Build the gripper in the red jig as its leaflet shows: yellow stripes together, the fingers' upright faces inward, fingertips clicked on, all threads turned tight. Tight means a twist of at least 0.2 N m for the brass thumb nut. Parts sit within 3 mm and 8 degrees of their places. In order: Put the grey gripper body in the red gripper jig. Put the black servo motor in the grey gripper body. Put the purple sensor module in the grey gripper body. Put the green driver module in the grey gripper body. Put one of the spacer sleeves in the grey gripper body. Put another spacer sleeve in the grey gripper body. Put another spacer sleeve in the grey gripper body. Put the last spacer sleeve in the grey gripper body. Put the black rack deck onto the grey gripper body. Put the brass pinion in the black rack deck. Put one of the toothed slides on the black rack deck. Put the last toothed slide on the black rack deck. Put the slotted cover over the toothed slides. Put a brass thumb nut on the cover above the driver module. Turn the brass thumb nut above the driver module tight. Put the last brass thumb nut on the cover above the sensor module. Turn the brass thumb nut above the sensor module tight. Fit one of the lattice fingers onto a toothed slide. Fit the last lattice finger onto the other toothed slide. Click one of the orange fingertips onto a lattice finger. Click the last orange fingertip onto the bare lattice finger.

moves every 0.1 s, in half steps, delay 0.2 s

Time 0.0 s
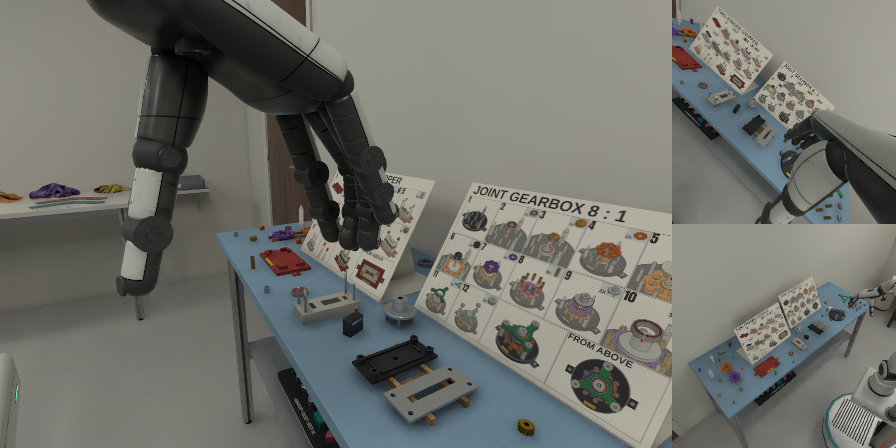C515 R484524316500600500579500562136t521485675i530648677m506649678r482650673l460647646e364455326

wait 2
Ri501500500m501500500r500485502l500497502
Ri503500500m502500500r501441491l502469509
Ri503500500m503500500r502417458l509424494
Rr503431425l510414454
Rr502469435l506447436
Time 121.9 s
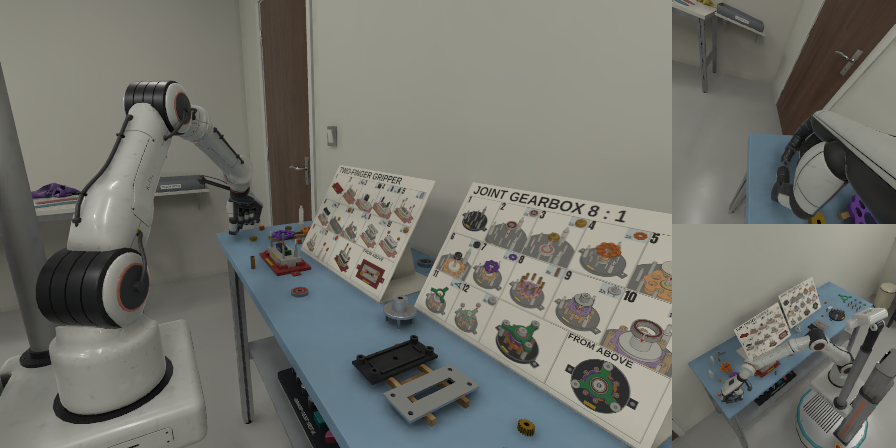C515 R407595563483599501506500600000t525551654i526580657m509562592r486558582l469558574e413492434

R532442468494536500500
R538440460492546500500
R538444458490550501500
R541444455489556499500
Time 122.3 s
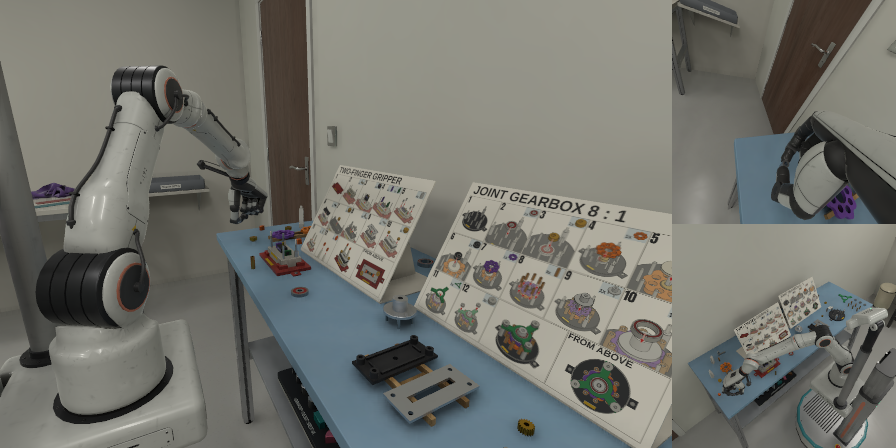C515 R413584558482598502526503596000t525551654i526580657m509563589r486560580l469559573e412486427

R543444452489558499500
R541446449490558501500
R540450449490560501500
R538454450491560498500
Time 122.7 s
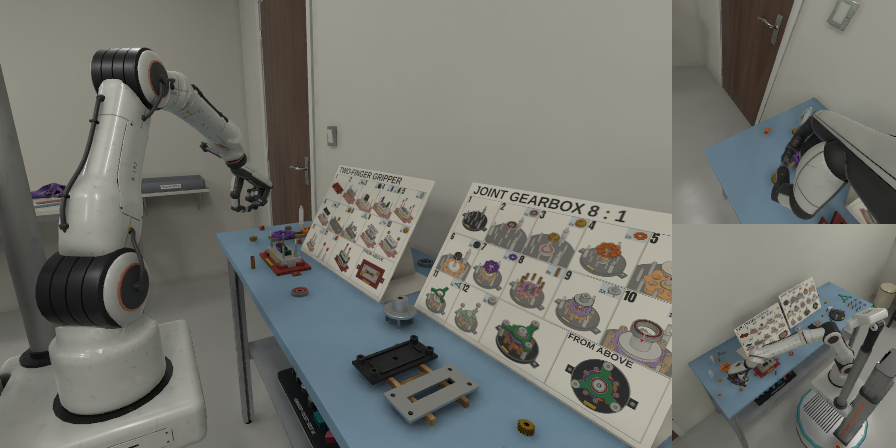C515 R422572549481598504563509577000t525551654i526580657m509564589r486560580l469559573e411481418

R532460451493560496500
R526474451494562493500
R520488455493562491500
R517500458496562493500
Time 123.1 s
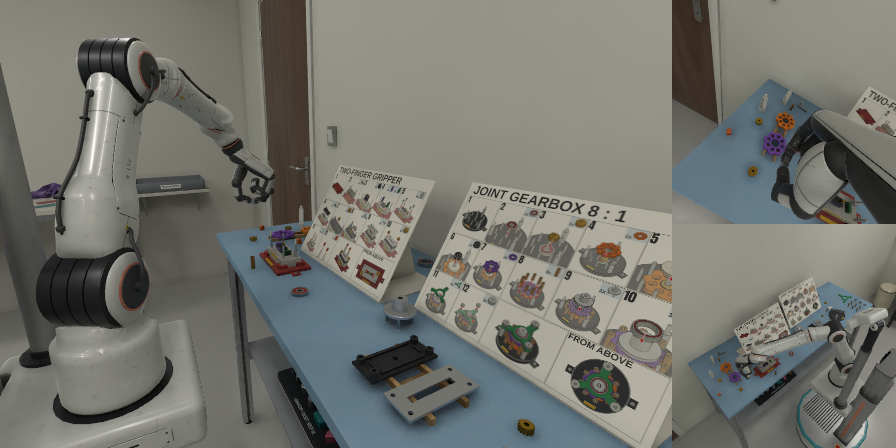C515 R430563539483598509591512540000t525551654i526580657m509564589r486560580l469559573e409478413

R517506458496564493500
R519508457496564493500
R520510459496564495500
R520512461496562495500
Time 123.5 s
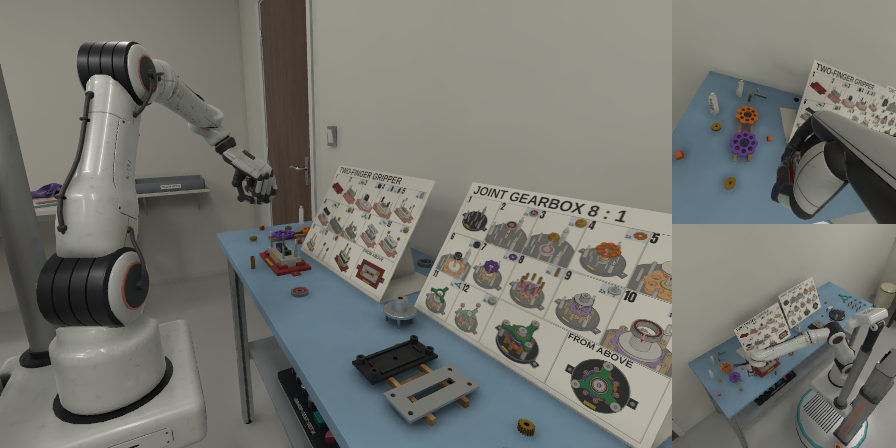C515 R435562530494599514600507494000t525551654i526580657m509564589r486560580l469559573e407479414

R518512462495562495500
R518512462495564495500
R520512461495564497500
R523514462497564497500
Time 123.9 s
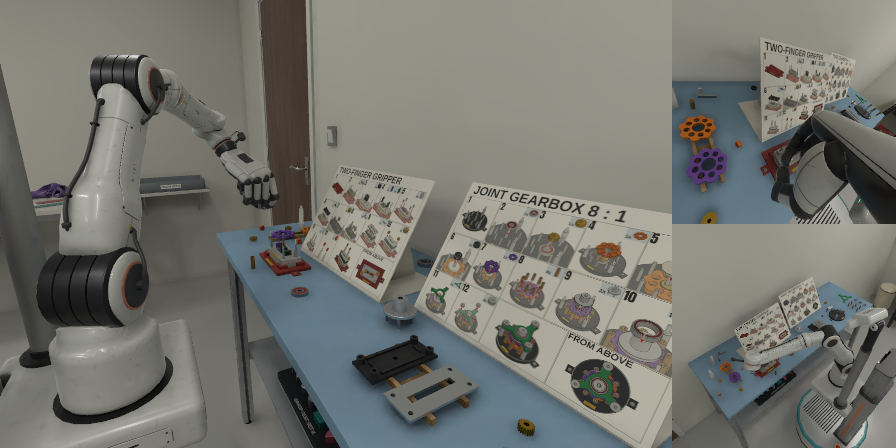C515 R440564522504599514586504449000t525551654i526580657m509564589r486560580l469559573e407483421

R523516462495564497500
R521520463495560497500
R519522465495558497500
R516524470495550497500
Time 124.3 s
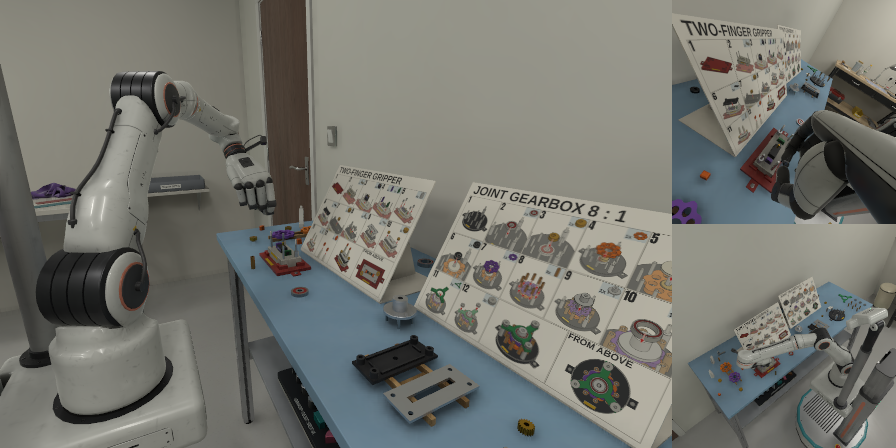C515 R446568513514599508548500412000t525551654i526580657m509564589r486560580l469559573e411489431

R512526478496538499500
R508526485498524501500
R504524491498512501500
R501516496
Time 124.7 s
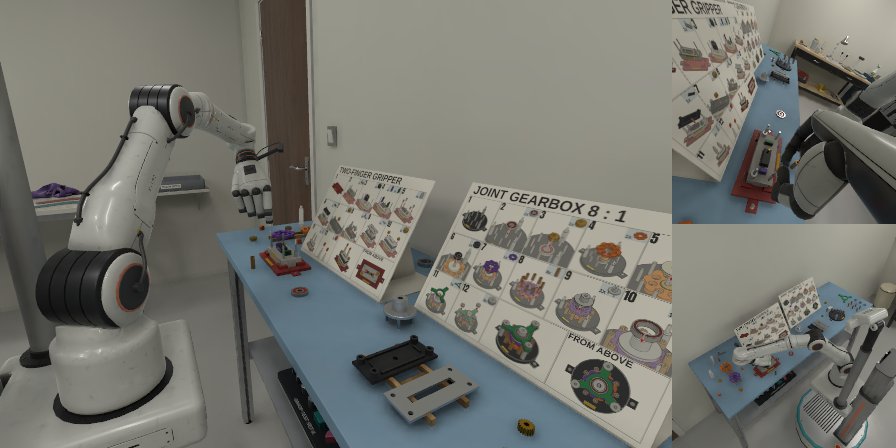C515 R449572508517599502522498402000t525551654i526580657m509564589r486560580l469559573e414493436

hold
hold
R501498496
hold
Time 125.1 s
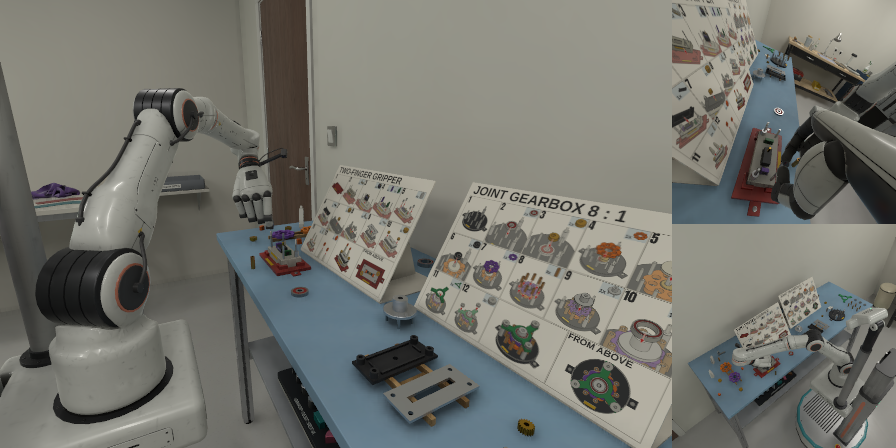C515 R449575507517599500519497402000t525551654i526580657m509564589r486560580l469559573e415495437

hold
R499498498
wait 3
R498500501
R499502502499500498500
R499504502498500499500
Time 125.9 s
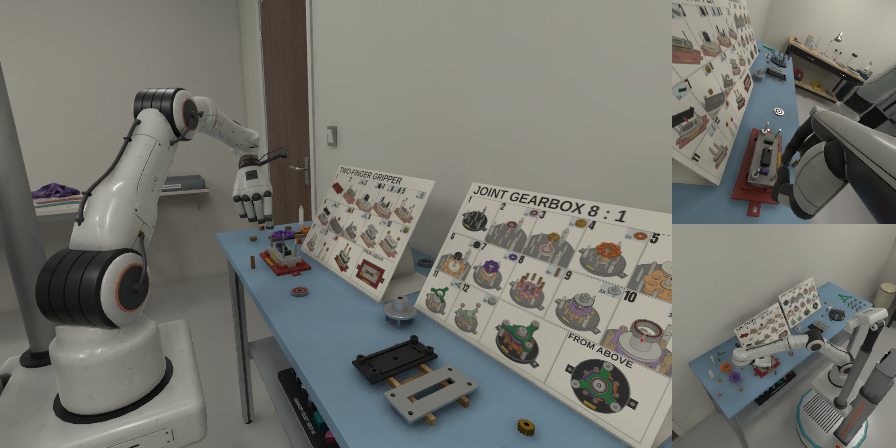C515 R450575507516599500519497402000t525551654i526580657m509564589r486560580l469559573e415495437

R498504501
R500506500
R499506498
R499504498500498500500
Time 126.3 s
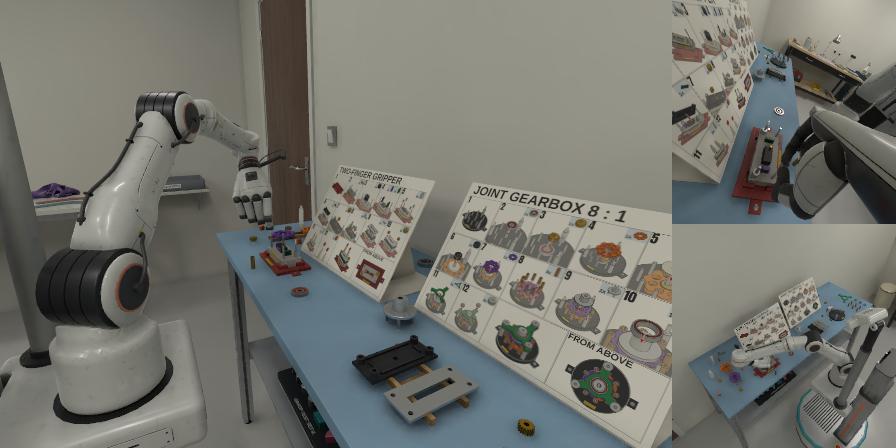C515 R449577508517599499519496402000t525551654i526580657m509564589r486560580l469559573e415496439

R499502498
R499502498
R499504498
R499504498
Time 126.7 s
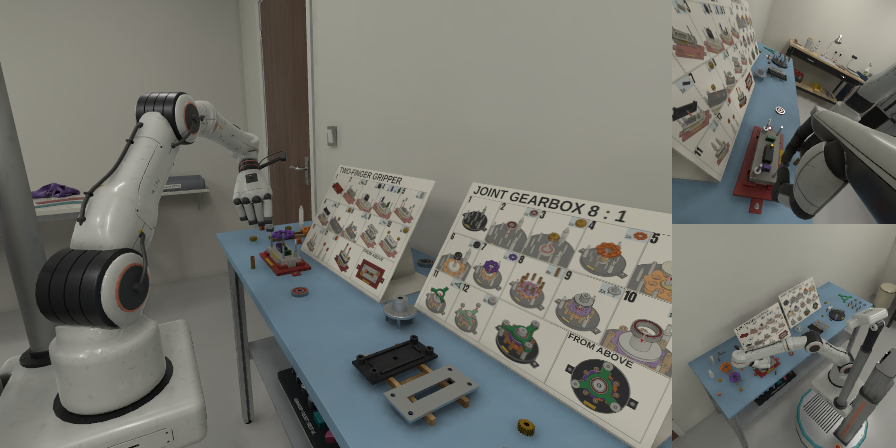C515 R449578508517599499520496402000t525551654i526580657m509564589r486560580l469559573e415497439

R501504496
R501506496
R499508498
R499498498
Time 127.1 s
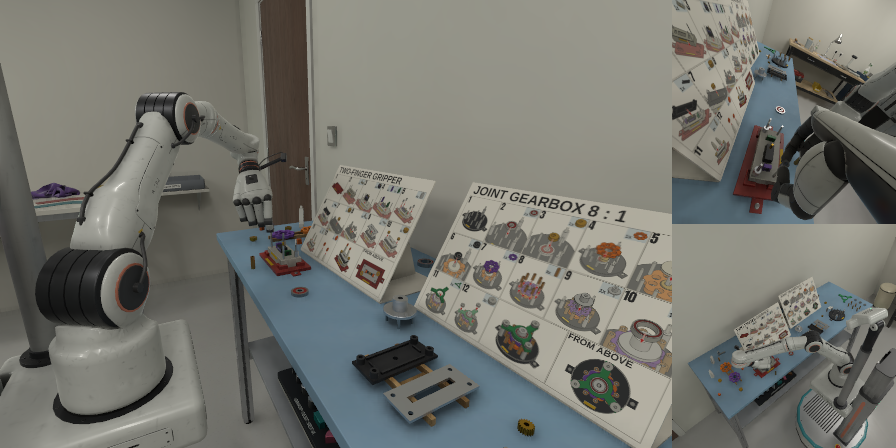C515 R449578508517599499520496402000t525551653i526580656m509564589r486560580l469559573e415497439

hold
hold
hold
hold
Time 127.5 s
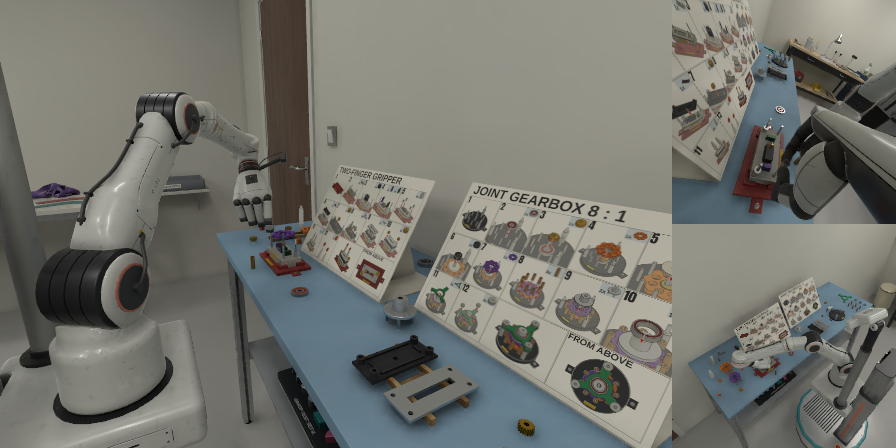C515 R449579508517599499520496402000t525551653i526580656m509564589r486560580l469559573e415497439

hold
R501494498
R499490498
R499490498
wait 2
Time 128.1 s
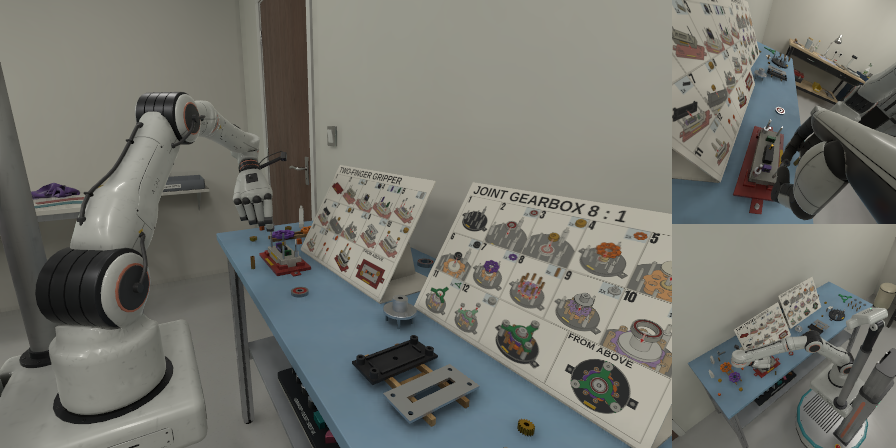C515 R449577508517599499520496402000t525551653i526580656m509564589r486560580l469559573e415496439

hold
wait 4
R499500496498502499500
hold
R499502498498500499500
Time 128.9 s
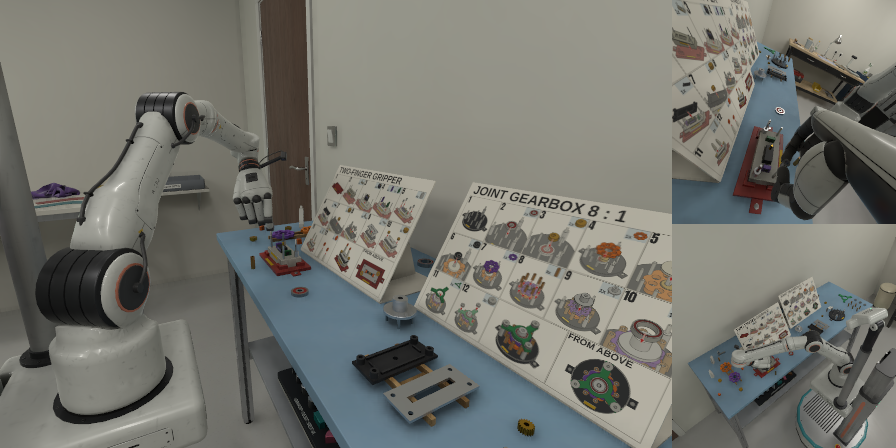C515 R449577508517599499520496402000t525551653i526580656m509564589r486560580l469559573e415496439

R501502498498500499500
R499504498
R499502498
R499502496
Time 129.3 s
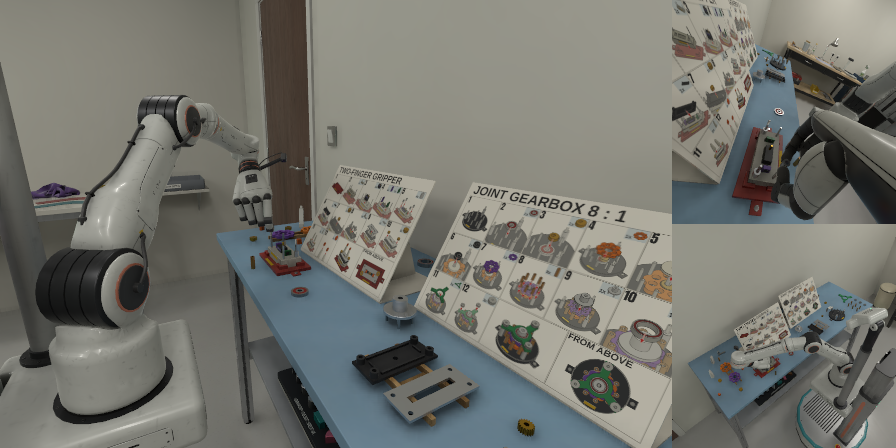C515 R449578508518598497519493402000t525551653i526580656m509564589r486560580l469559573e415498440

R501502496
R501502498
R499504498
R499506498
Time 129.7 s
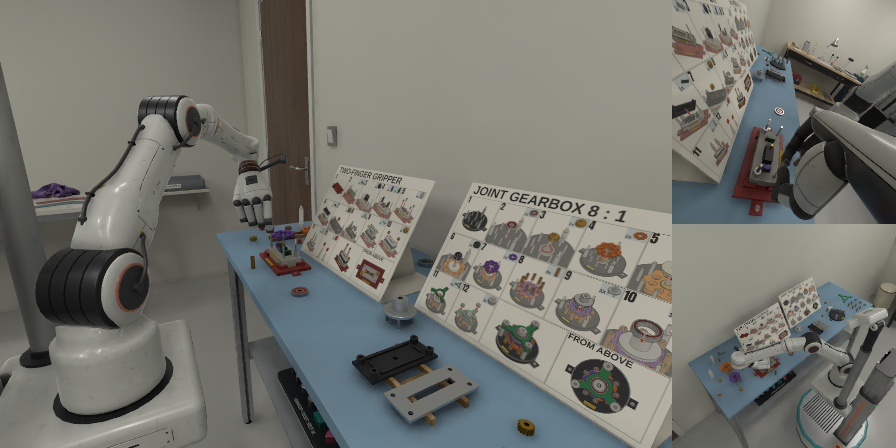C515 R450579508518598497519493402000t525551653i526580656m509564589r486560580l469559573e415498440

R499506498
R499506498
R499504498
R499504498
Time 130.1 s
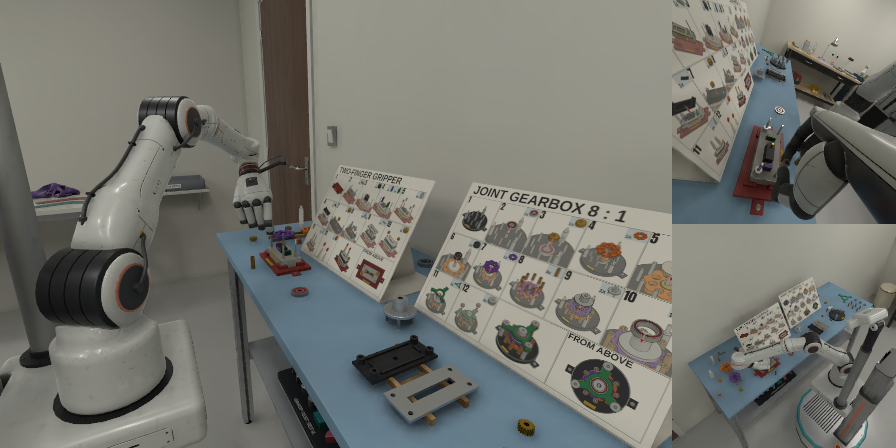C515 R449581508518598497519493402000t525551653i526580656m509564589r486560580l469559573e415498441

R499504498t500505499r500501499
R501504498
R501502498
R499504498
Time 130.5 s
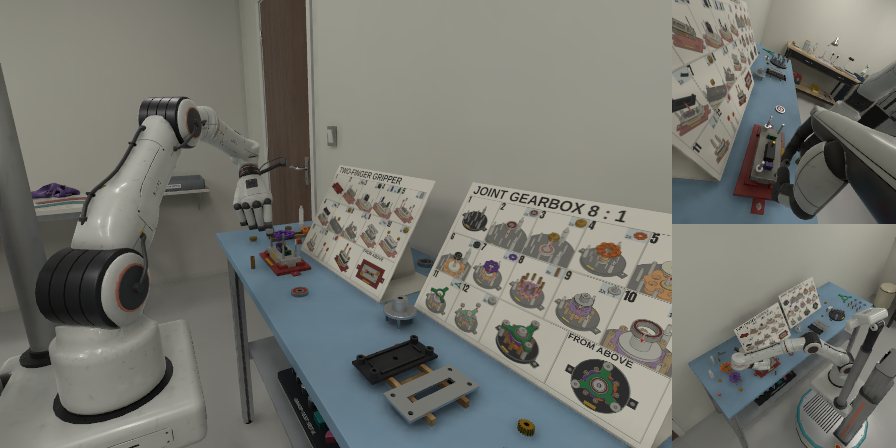C515 R449582508518598497519493402000t524551654i526580656m509564589r486560579l469559573e415499441

R499506498
R499508498
R499506498
R499508498
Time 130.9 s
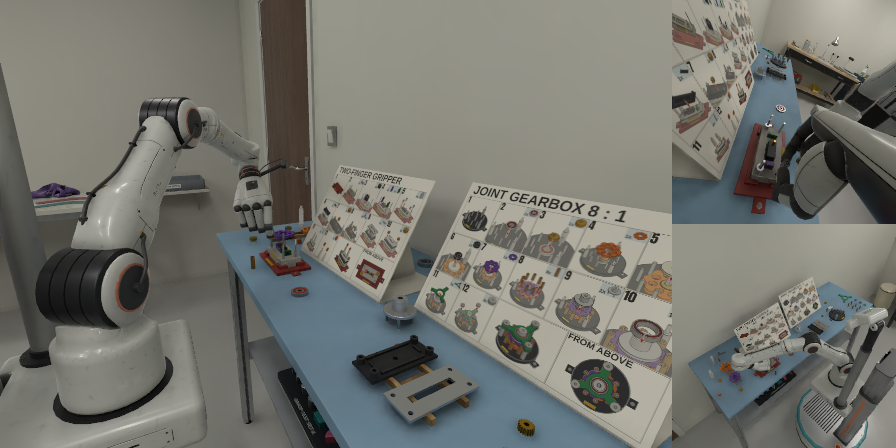C515 R449583508518598497519493402000t524551654i526580656m509564589r486561579l469559572e415499441

R499508498
R499510498
R499508498
R501510498
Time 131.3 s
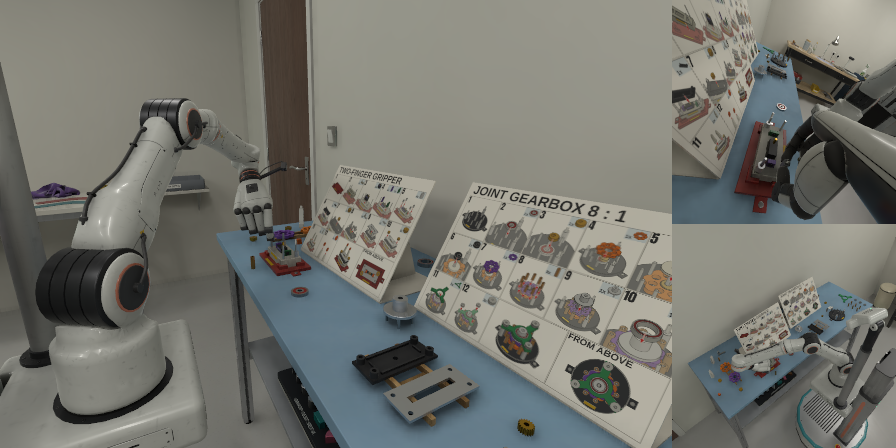C515 R449585508518598497519493402000t524551654i526580656m509564589r486561579l469559572e415499442

R501510498
R499510498
R499508498
R499508498
